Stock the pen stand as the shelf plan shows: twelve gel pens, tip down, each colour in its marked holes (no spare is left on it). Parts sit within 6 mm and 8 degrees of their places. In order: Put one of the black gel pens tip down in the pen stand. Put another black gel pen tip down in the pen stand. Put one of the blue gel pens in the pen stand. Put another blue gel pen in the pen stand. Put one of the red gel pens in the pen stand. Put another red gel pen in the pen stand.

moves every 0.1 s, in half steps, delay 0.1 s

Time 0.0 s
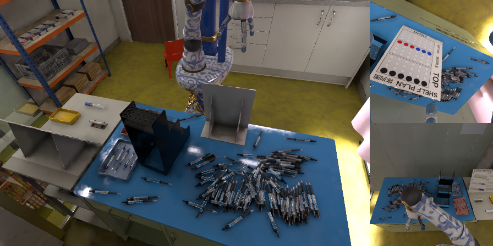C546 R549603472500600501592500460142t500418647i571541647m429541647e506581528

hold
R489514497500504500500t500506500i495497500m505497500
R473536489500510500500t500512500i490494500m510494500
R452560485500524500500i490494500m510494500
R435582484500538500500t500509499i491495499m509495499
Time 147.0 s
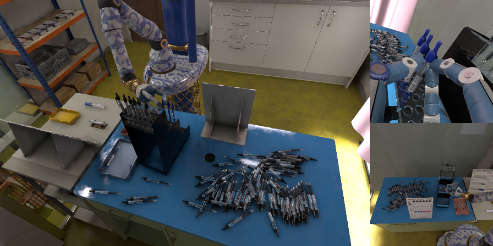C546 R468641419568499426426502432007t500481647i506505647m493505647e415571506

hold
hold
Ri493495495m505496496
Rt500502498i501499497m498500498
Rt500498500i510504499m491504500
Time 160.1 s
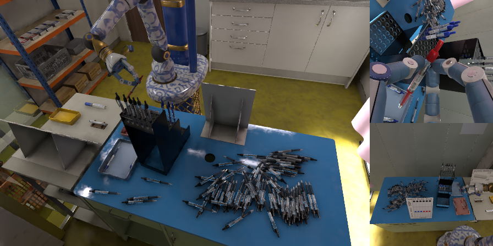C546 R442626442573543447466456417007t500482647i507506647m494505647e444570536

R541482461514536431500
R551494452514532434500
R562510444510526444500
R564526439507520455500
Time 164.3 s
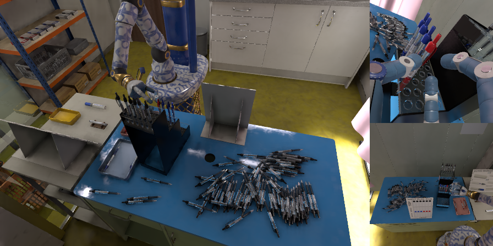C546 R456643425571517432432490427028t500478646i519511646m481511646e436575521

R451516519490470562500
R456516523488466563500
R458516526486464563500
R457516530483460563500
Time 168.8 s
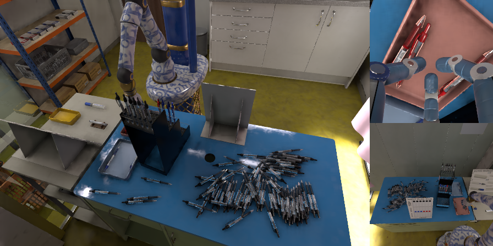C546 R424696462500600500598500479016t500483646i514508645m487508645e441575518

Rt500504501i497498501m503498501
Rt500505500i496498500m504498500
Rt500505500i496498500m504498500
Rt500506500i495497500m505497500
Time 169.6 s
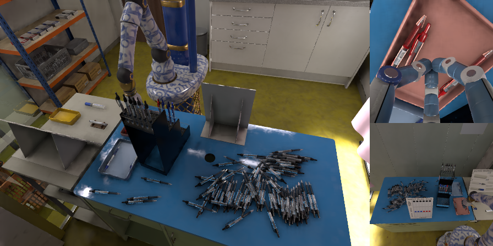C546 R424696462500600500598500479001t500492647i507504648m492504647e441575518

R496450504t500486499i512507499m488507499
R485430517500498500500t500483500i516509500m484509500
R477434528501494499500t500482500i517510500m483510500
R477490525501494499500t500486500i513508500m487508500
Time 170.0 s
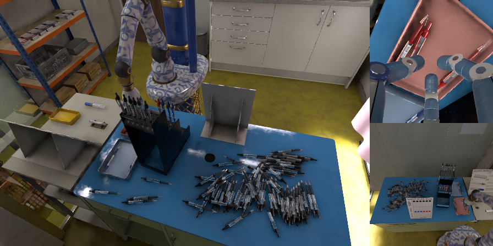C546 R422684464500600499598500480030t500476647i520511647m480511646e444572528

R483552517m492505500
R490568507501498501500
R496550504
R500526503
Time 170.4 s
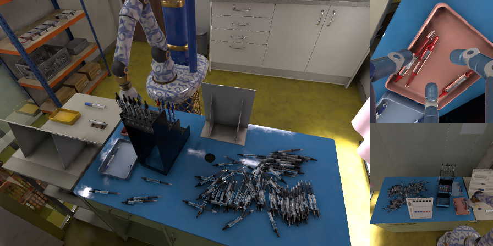C546 R419693467500600500599500483053t500465647i530517646m470517646e440574522

R500508500
hold
hold
R513512485503500509500
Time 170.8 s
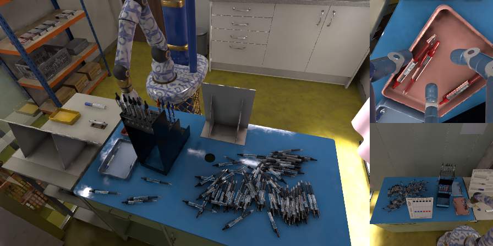C546 R419695468500600500599500483054t500465647i530518646m470518646e440574521

R526524470502500517500
R532530464502500520500
R528532471502500520500
R516534482
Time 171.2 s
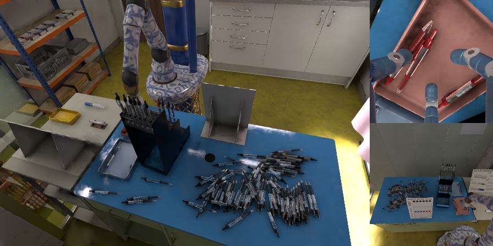C546 R424701461486599502598514483054t500465647i530518646m470518646e444577512

R506532492
R499522501
R500514503t500503500i498499500m502499500e507504487
R501510501500502503500t500508500i494496501m507496500e510504490
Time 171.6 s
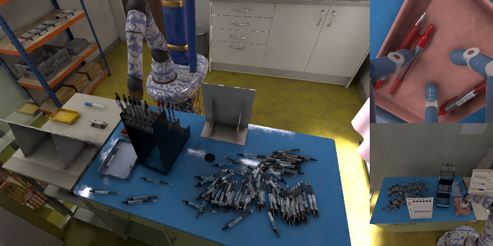C546 R425705461485599502597515483053t500465647i529517645m470517646e444579508

Rt500501500i500500501m501500500e509504492
R500510500501500504500t500503499i495498500m506498499
R501510499t500502498i495499499m504498498
R501508499500500506500t500506498i493498499m507497498
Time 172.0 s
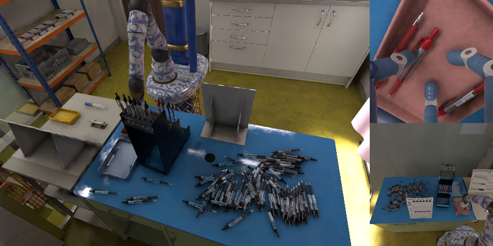C546 R425706460483599503597517483043t500470646i527513645m474514645e446579507

R501508499501500507500t500505499m505498499
R503506500501500507500
R503504500500500506500t500502500i498500501m502500501
R503504500500500506500t500502500i498501501m502500501
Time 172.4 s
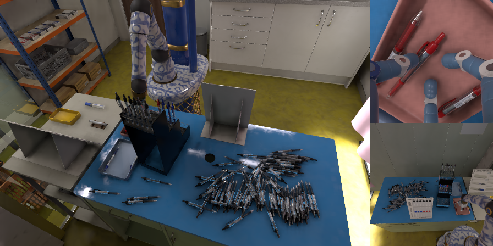C546 R426706460479598503596521483032t500474645i521510643m479511644e448579507

R503502500501500507500t500502500i498501501m502500501
R503494500t500502500i498501501m502500500
R500480503501500499500i499501501m501501501
R491466514498506486500t500502500i498500500m502499500
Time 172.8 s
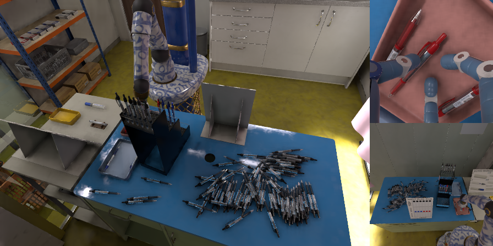C546 R426704460477597504596524483029t500476645i519511644m481511644e449579508

R481456526494514476500t500503500i498499500m502499500
R475458535492518469500t500500502i502501502m499501502
R477462531492516469500t500499501i500500501m500500501
R484478518495510480500t500499501i502501502m498501502
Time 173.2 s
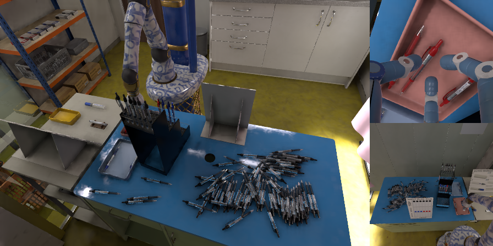C546 R422696466497600500596503471028t500477646i519511646m481511646e443574520

R494492506
R500500500501500499500
hold
R500502500
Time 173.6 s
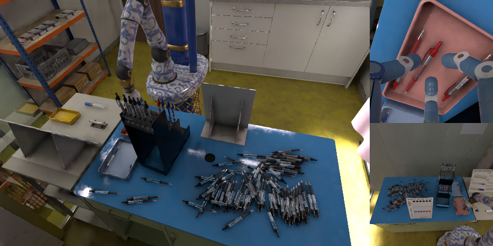C546 R422695467500600500595500470030t500477646i520512647m480511647e442574521

R503512492
R506524480500502500500
R505532476500504500500
R503536477
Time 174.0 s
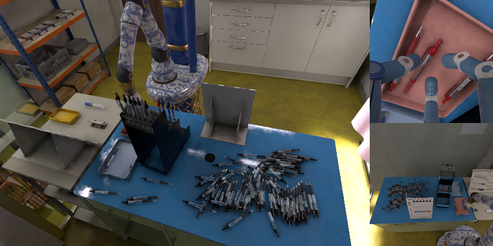C546 R423699464500600500595500468030t500477646i520512647m480511647e441576516

R502536487
R502532496
R500524500
R500516500
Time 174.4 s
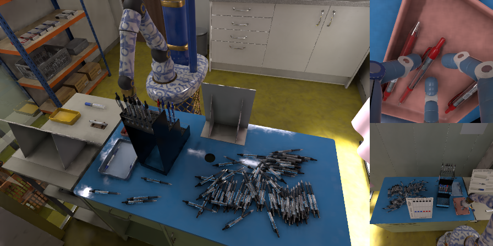C546 R423706462500600500595500468029t500477646i519511646m480511646e439579510

R500510500
Rt500504500i497498500m504498500
Ri497498501
hold
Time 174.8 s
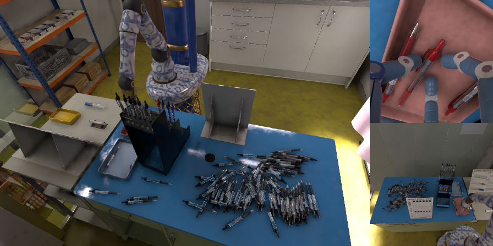C546 R423706462500600500595500468025t500479646i518510646m482510646e439579510

Rt500504501i497499501m504498501
Ri497499501m503498501
Rt500504501i497498501m504498501
Rt500505500i496498500m504497500
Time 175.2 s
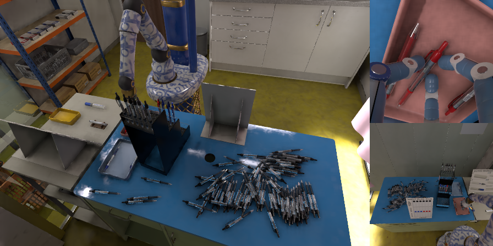C546 R423706462500600500595500468019t500483647i515509647m486509647e439578510

Rt500503500i496497500m505497500
Rt500500499i496497500m505496500
Ri496497500m505496500
Ri496497500m505496500
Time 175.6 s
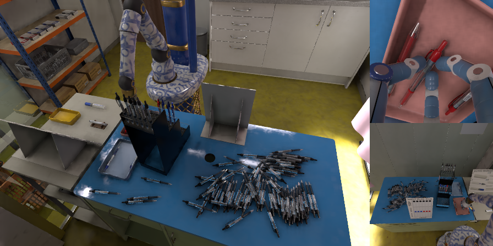C546 R423706462500600499595500468012t500483647i512506647m490506647e439578510

Ri496498500m505497500
Ri496498500m505497500
Rt500501500i496498500
Ri495497500
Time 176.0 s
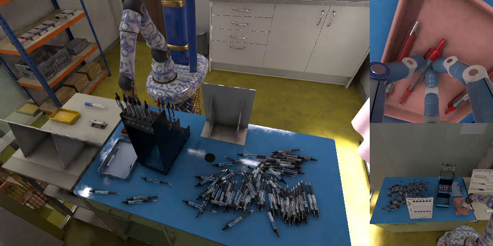C546 R423706461500600499595500468008t500481647i508505647m494504647e439578510

Rt500501500
Rt500503499i497498498m504497498
Rt500507497i494496495m508495495
hold
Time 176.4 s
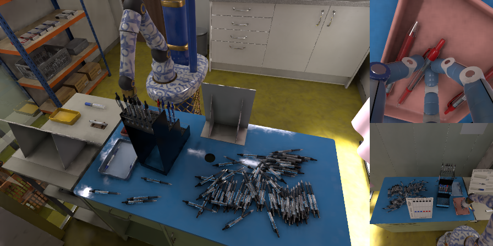C546 R423706462500600499595500468007t500482647i507504647m494504647e439578510

Ri493496496
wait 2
R500500503
R500484503
R500456503
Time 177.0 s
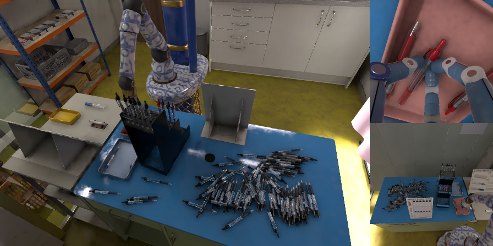C546 R423705462500600500595500468006t500482647i507504646m495504647e439578511

R500438503
R500456500
R499484499
hold
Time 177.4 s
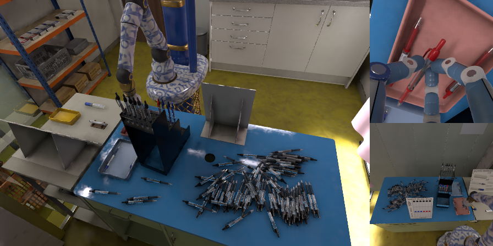C546 R423696462500600500595500468006t500482647i507504646m495504647e441575517

hold
R510476490497504497500
R518450478493508493500
R526428470486516483500
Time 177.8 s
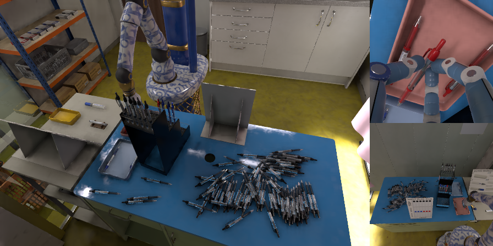C546 R424692460501600498594498466006t500482647i507504646m495504647e443574520

R529420464482522473500
R526420470481528463500
R520424478484532457500
R512426486488534453500
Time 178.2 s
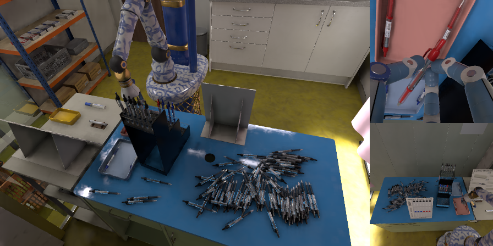C546 R430676453520597484584475452006t500482647i507504646m495504647e444571528

R507428493493534449500
R506430497497536448500
R504430499503538445500
R504432499507540444500
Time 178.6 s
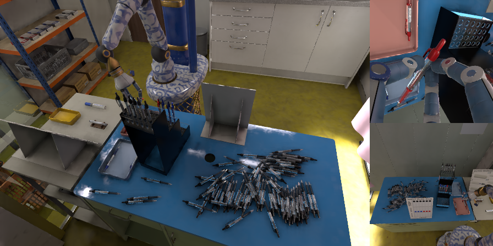C546 R433660452547584472554448434006t500482647i507504646m495504647e442571532

R507436499511540442500
R510438496514542440500
R512440492516544438500
R514446486517542437500
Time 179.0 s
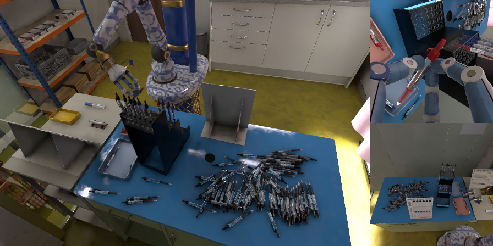C546 R436646450567563461507442419006t500482647i507504646m495504647e441571533

R520452481517542437500
R525460474517542437500
R531462468514540437500
R539466457513536438500
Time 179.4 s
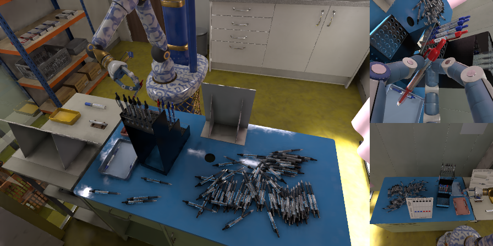C546 R441635445575537445459461418006t500482647i507504646m495504647e441571533

R545472446511534439500
R551480435510528446500
R554488432507522455500
R547498442504514469500
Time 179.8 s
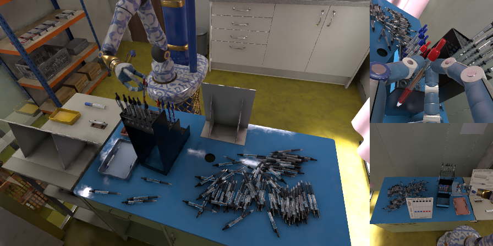C546 R451628432571513431431491428006t500482647i507504646m495504647e442571530

R535504458502510484500
R518506478502506493500
R507504493500502497500
R500502500
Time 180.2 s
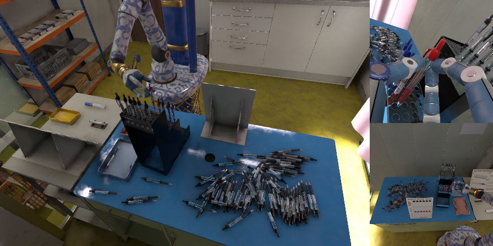C546 R457629425568506427427500432006t500482647i507504646m495504647e441572527

hold
hold
R504506496
R510510493
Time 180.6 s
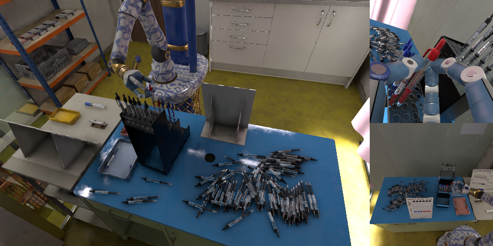C546 R457629425568506427427500432006t500482647i507504646m495504647e441572527

R509514495500500503500
R506516497
R501516499
R500516500
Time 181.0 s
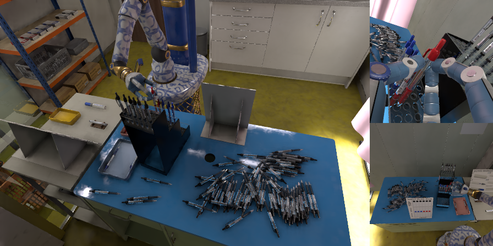C546 R459632424568506427427499432006t500482647i507504646m495504647e440573525

R500522500
R499528499
R499532499
R499532501
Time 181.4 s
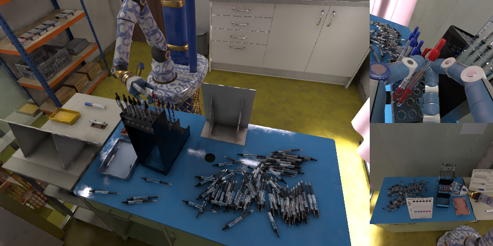C546 R459638424568506427427499432006t500482647i507504646m495504647e438574521

R499528501
R500522500
R500514500
R500508500
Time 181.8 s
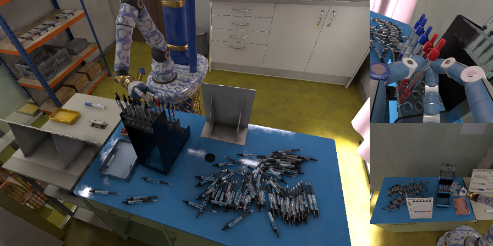C546 R459643424568506427427499432006t500482647i507504646m495504647e436576518

hold
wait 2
Rt500503499i497498498m504497498
Rt500499500i499500500m501500500
Ri501501500m499500500
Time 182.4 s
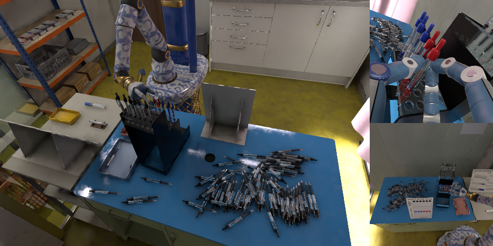C546 R459643424568506427427499432007t500482647i507504646m494504647e436576518

Rt500499500i502501500m498501500
Rt500498500
Rt500497500i503501500m497501500
Rt500493500i509505500m490505500
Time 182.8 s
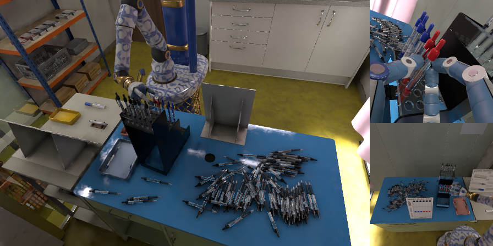C546 R459643424568506427427499432011t500479647i509505646m493505647e436576518

Rt500496500i509505500m489506500
Rt500499500
Rt500503500m495503500
R496496504t500504499i502501500
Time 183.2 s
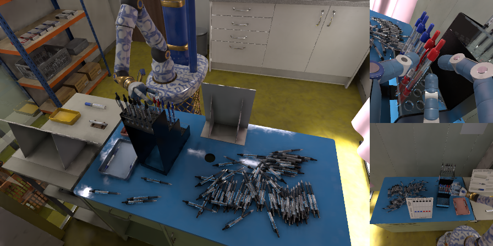C546 R459643424568506427427499432027t500475647i517510646m483510647e436576518

R490488512
R487488518506500503500
R485494519512500510500
R483500519521500516500
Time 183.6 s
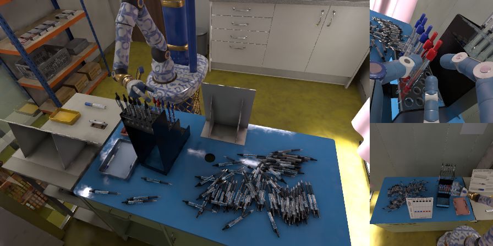C546 R456642426567510427426500432027t500478646i518511646m481511647e438574522

R477504519531502521500
R468508519539504521500t500494500i505503500m495503499
R464510517543506519500t500488500i510506500m490506499
R459514515548510515500t500487500i511506500m489506500
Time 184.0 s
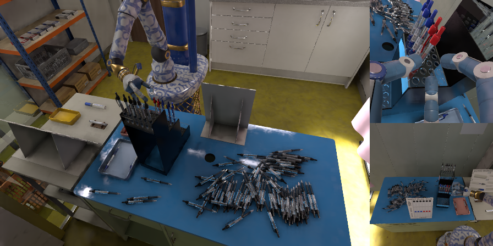C546 R451644431563536431425505434032t500476646i520512646m480512646e443571531

R454516516551514513500
R449520516552518511500
R446524516552522511500i502501500m498501500
R444530514552526511500
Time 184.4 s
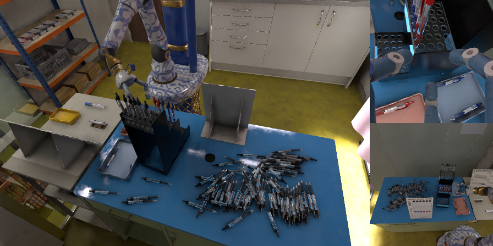C546 R440649435552565444418520447053t500465646i530517646m470517647e444570532

R444536514549528511500
R444542514546530514500
R444548514546532517500
R447556514545532518500
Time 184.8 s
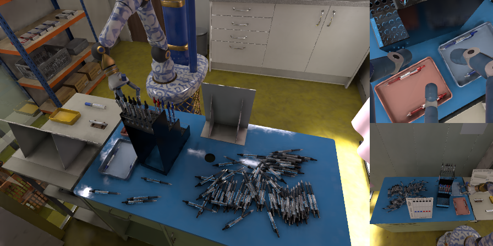C546 R427658438535586462407526474054t500465646i530517646m470517647e442572527

R452562513543534519500
R457572513542536521500
R460584513539540521500
R466592513533538521500
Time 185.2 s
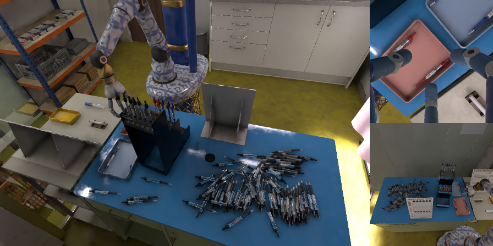C546 R416672442514598484401516506054t500465646i530517646m470517647e440576516

R474598513526532519500
R486590511517522515500
R493570507508512509500
R498544504504506504500
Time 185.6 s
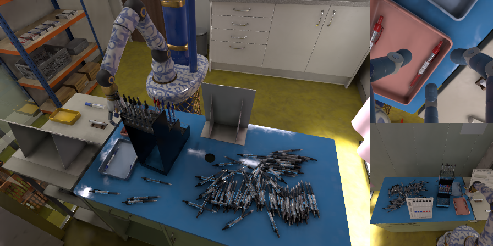C546 R410691444501600499404501527054t500465646i530517646m470517647e440581504

hold
R503504503
R501500501
hold
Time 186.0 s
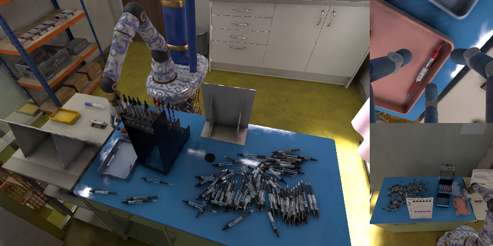C546 R410695445500600500404500529054t500465646i530517646m470517647e440582503

R504506507501500504500
R511516517504498513500
R518524522505498520500
R518530522505498520500
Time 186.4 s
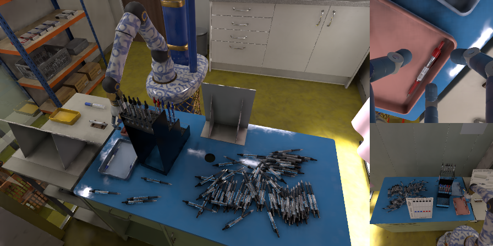C546 R411697447494600502404493528054t500465646i530517646m470517647e444582503

R512532516505498514500
R505530509
R500524503
R499518501
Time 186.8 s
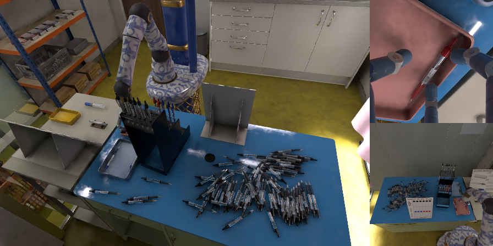C546 R413703450485599505405485527054t500465646i530517646m470517647e446583500

R503510500t500505500i495498500m505497500
R504504499500500503500t500510501i490495500m510494500
R504504499501500504500t500507501i493496500m506496500
R504504499501500504500t500501500i497498499m503498499
